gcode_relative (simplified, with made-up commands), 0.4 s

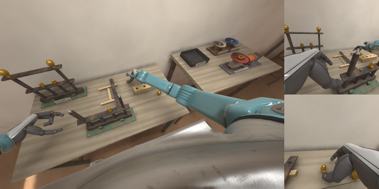R 651 -117 56, 29 50 -82, 87 -50 0, 31, tips 15 15 124, 15 78 125, 6 43 74. L 376 282 203, 0 -71 -70, -100 0 0, 37, tips 15 -11 124, 15 -83 126, 6 -44 74. Base. Head -21 57. Camera 125 -24 634, 51 -19 -84, -35 -94 0

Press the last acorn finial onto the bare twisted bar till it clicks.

T1 G91 G1 X4.1 Y7.3 Z-11.8 A0.0 B0.0 C0.0 S21.9
T1 M100 (thumb) 0.2 5.9 0.0
T1 M100 (index) 0.0 -7.1 0.1
T2 G91 G1 X0.0 Y0.0 Z0.0 A0.0 B0.0 C0.0 S36.6
